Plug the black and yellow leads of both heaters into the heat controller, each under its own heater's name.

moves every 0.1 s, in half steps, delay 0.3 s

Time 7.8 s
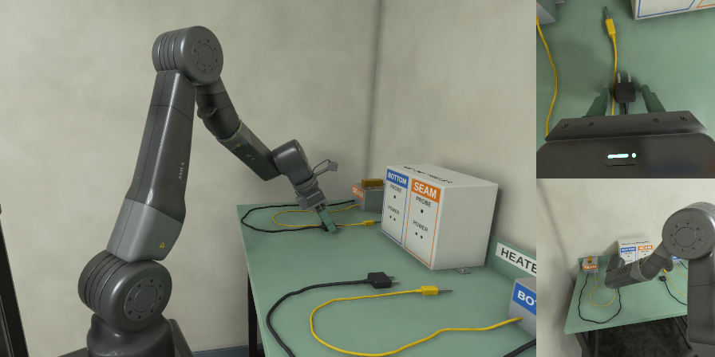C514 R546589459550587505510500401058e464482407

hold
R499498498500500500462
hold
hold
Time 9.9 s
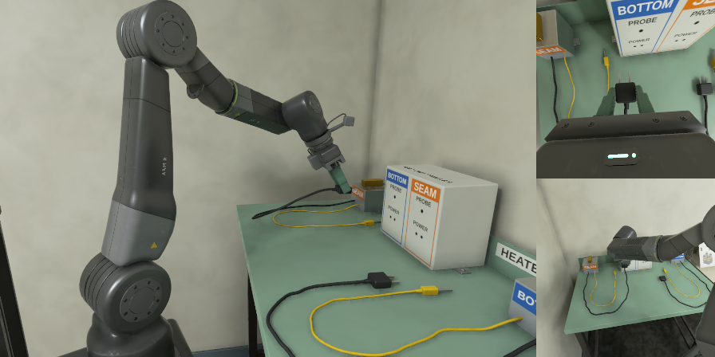C514 R554560444549587507514501401035e456477390

R546542417500498500500
R546536426
R545530438
R538520459
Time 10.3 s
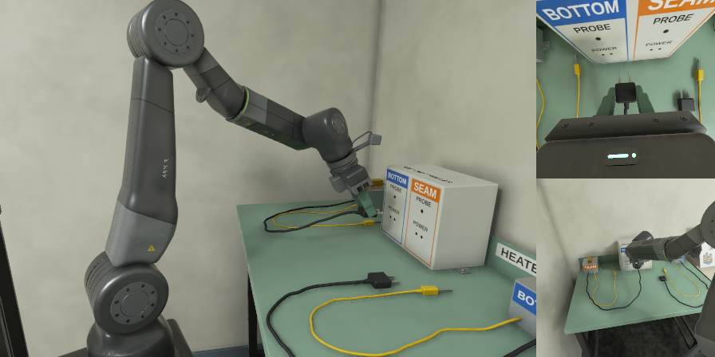C514 R565570425549586509516501401035e462477388

R531510481
R517502494
hold
hold
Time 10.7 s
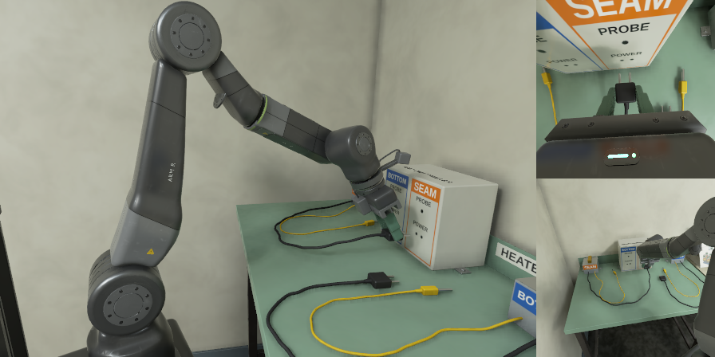C514 R574576414549587509516501401035e469479388

hold
hold
R508498503500498500500
R518500505
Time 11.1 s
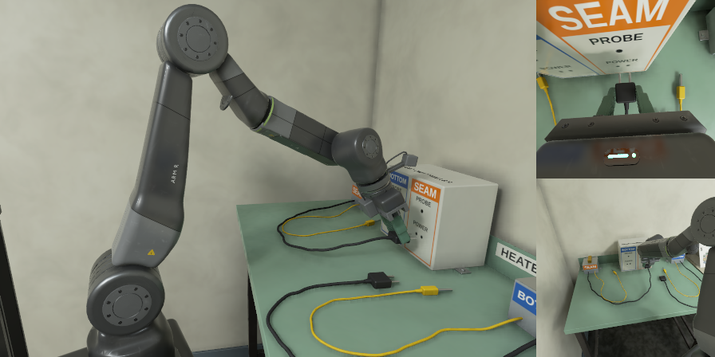C514 R576576413549587509516501401035e470479388

R522500505
R520500504
R520500504499498498500
R521502503
R527502505501500497500
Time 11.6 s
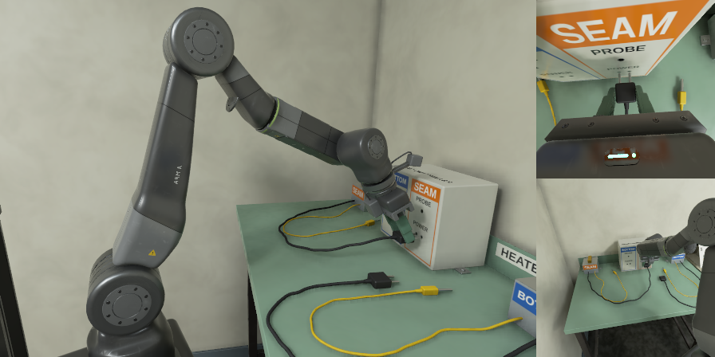C514 R580576414549587509517501401035e473481390

R527504505
R529504506500500496500
R534506506501500493500
hold
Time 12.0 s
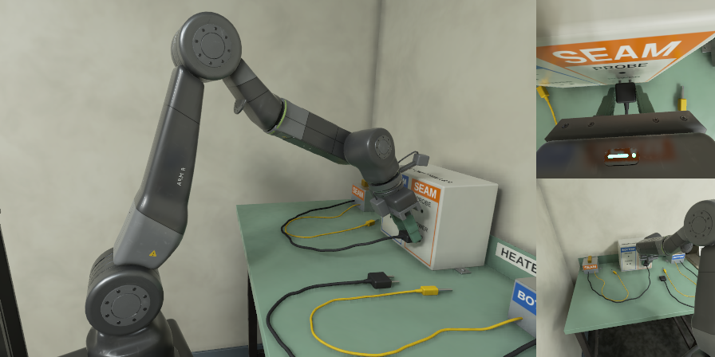C514 R583576415549587509517500402035e476482391

R527506505
hold
hold
R512502501501500497500
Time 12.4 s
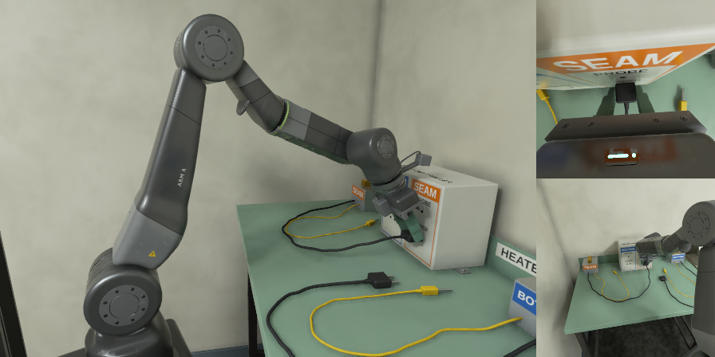C514 R584576415549587509517500402035e477482391

R499500498
R496500497501500497500
R497498499500500500500
hold
hold
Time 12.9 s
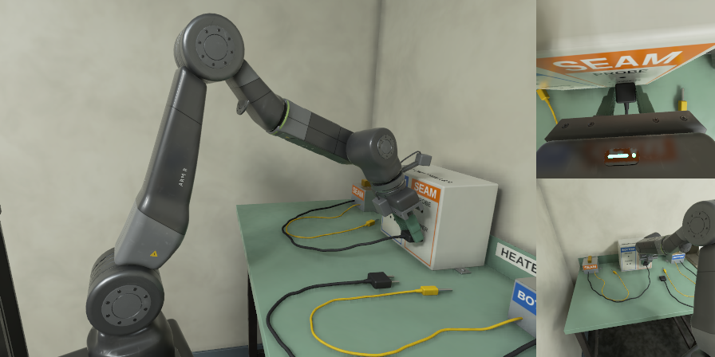C514 R584576415549587509517500402035e476482391

hold
hold
hold
R495498498
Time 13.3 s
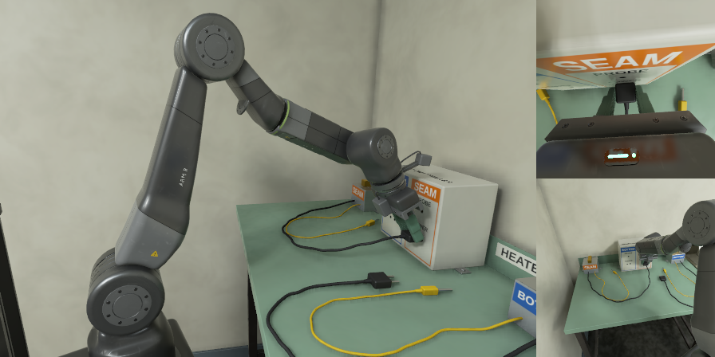C514 R584576415549587509517500402035e476482391

hold
hold
R495498498500500500523
hold
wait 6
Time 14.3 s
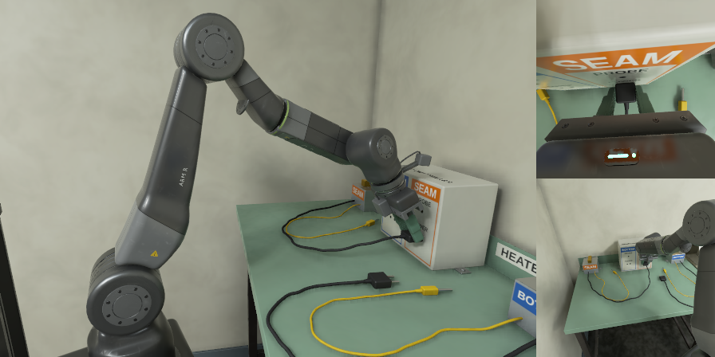C514 R584576415549586509517500402035e476482391

hold
hold
hold
hold
hold
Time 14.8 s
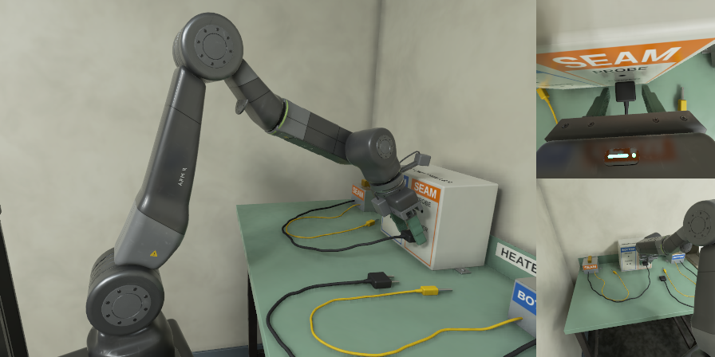C514 R583576415549587509517500402058e475482391

R500498500
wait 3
R479490497
R457480490
R432472475
R417474463500502500500
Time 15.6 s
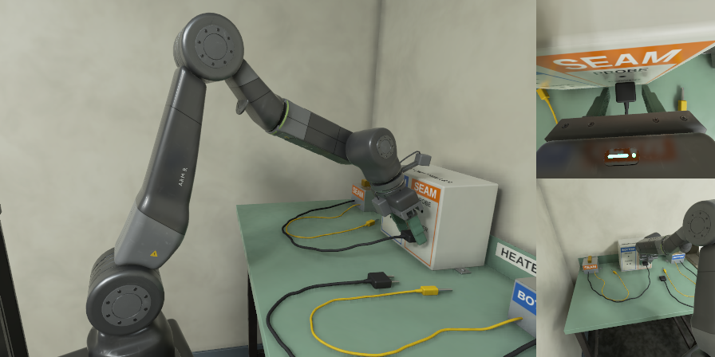C514 R582575415549587509517500402058e474481390

R419490444500504500500
R431510427500504500500
R449524423501504502500
R463528429498504501500
